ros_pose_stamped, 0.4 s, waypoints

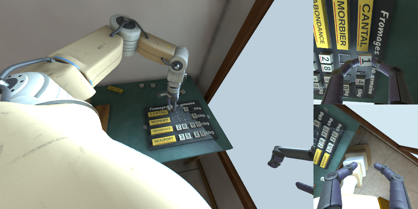R 293 -182 1134, 0 0 -100, -18 -98 0, 40, tips 0 -29 146, 0 28 147. L 418 228 921, -1 0 -100, 54 84 0, 25, tips 0 20 145, 0 -21 147. Base. Head 40 52. Camera 76 47 1435, 47 39 -79, 64 -77 0
right_pose: {position: {x: 0.2934, y: -0.1817, z: 1.1338}, orientation: {x: 0.996, y: -0.089, z: 0.002, w: 0.000}}
right_gripper: {position: 0.0402}
right_thumb: {thumb_x: 0.0000, thumb_y: -0.0286, thumb_z: 0.1458}
right_index: {index_x: 0.0000, index_y: 0.0282, index_z: 0.1469}
left_pose: {position: {x: 0.4181, y: 0.2281, z: 0.9211}, orientation: {x: -0.280, y: -0.960, z: 0.000, w: 0.004}}
left_gripper: {position: 0.0249}
left_thumb: {thumb_x: 0.0000, thumb_y: 0.0200, thumb_z: 0.1452}
left_index: {index_x: 0.0000, index_y: -0.0215, index_z: 0.1466}
base: {forward: 0.0000, left: 0.0000, turn_left: 0.000}
head: {pan: 0.697, tilt: 0.912}

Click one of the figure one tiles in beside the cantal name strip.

right_pose: {position: {x: 0.2933, y: -0.1815, z: 1.1339}, orientation: {x: 0.996, y: -0.089, z: 0.003, w: 0.001}}
right_gripper: {position: 0.0399}
right_thumb: {thumb_x: 0.0000, thumb_y: -0.0289, thumb_z: 0.1459}
right_index: {index_x: 0.0000, index_y: 0.0281, index_z: 0.1470}
left_pose: {position: {x: 0.4276, y: 0.2056, z: 0.9123}, orientation: {x: -0.344, y: -0.939, z: 0.001, w: -0.002}}
left_gripper: {position: 0.0107}
left_thumb: {thumb_x: 0.0000, thumb_y: -0.0111, thumb_z: 0.1283}
left_index: {index_x: 0.0000, index_y: 0.0257, index_z: 0.1166}
base: {forward: 0.0003, left: -0.0005, turn_left: -0.001}
